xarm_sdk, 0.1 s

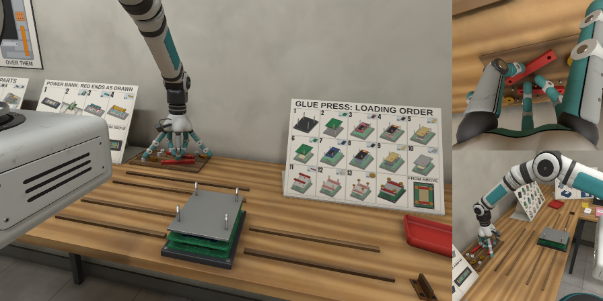R 727 44 44, 0 0 -100, 92 40 0, 28, tips 0 -22 146, 109 -36 133, 13 18 147, -13 18 147, -109 -35 132. Base. Camera -93 -298 361, 93 19 -32, 22 -98 4
arm.set_servo_cartesian([727.1, 44.5, 43.7, 179.8, -0.2, 113.6])
arm.set_gripper_position(149)
arm.move_thumb(0.0, -21.7, 146.4)
arm.move_index(109.3, -35.7, 132.5)
arm.move_middle(12.8, 17.9, 147.3)
arm.move_ring(-12.9, 17.6, 147.2)
arm.move_little(-109.4, -35.4, 132.4)
base.move(0.0, 0.0, 0.0)

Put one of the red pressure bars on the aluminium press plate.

arm.set_servo_cartesian([726.9, 44.8, 43.9, 179.9, -0.2, 113.6])
arm.set_gripper_position(161)
arm.move_thumb(0.0, -22.4, 146.6)
arm.move_index(113.2, -36.4, 128.5)
arm.move_middle(13.4, 18.4, 146.1)
arm.move_ring(-14.0, 19.1, 147.0)
arm.move_little(-112.4, -36.3, 129.4)
